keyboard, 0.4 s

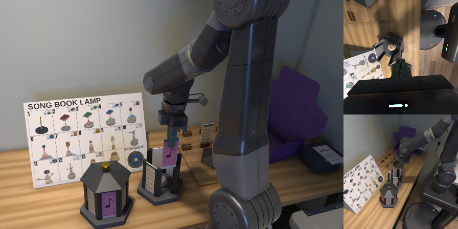R 46 581 799, 0 100 0, 33 0 -94, 2. Base. Camera 1633, 4 52 86, 100 -8 0

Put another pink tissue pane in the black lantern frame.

> f7 s1 z3
